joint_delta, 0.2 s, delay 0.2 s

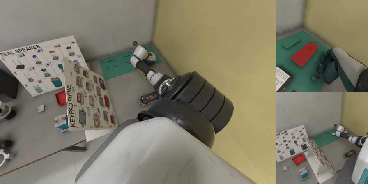R joints 16 33 61 -9 -76 105, 406 -627 14, 18 -9 -98, -32 -95 2, 9, tips 17 30 106, 18 64 108, 6 43 74, -10 40 66, -21 39 60. Torso joints 448. Base. Head -50 60. Camera 34 -57 684, 32 -38 -87, -76 -64 0

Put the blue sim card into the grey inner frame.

R581470395453448588499t500500500i500500500m500500500r500500500l500500500 B500500500 E500500
